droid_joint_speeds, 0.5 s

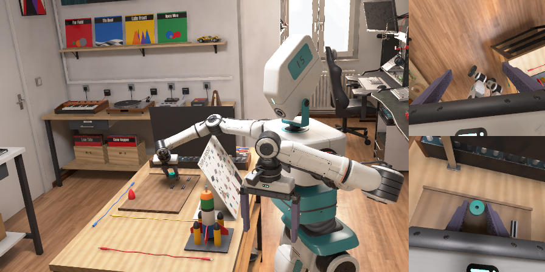R joints 92 58 -123 48 -102 78 111, 427 -723 25, -26 -52 -81, -90 44 1, 44. L joints 149 72 -123 105 -67 109 -103, 365 393 283, 0 0 -100, 70 -71 0, 128. Torso joints 381. Base. Camera 780 1282 890, -25 -92 -31, -96 29 -7

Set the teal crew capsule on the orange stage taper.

[0.00, 0.00, 0.00, 0.00, 0.00, 0.00, 0.00, 1.00, 0.00, 0.00, 0.00, 0.00, 0.00, 0.00, 0.00, 0.00, 0.000, 0.000, 0.000, 0.000]
